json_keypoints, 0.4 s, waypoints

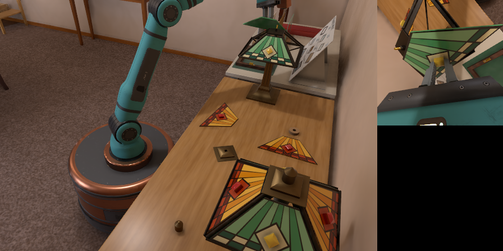R 397 677 344, 35 -30 -89, -90 16 -41, 21. Base. Camera 1061 -620 809, -53 58 -62, 74 68 1
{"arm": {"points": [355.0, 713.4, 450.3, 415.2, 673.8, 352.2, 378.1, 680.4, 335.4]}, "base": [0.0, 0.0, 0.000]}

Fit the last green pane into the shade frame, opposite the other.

{"arm": {"points": [398.1, 756.3, 403.8, 455.4, 712.9, 307.2, 438.7, 717.7, 297.2]}, "base": [0.0, 0.1, 0.000]}
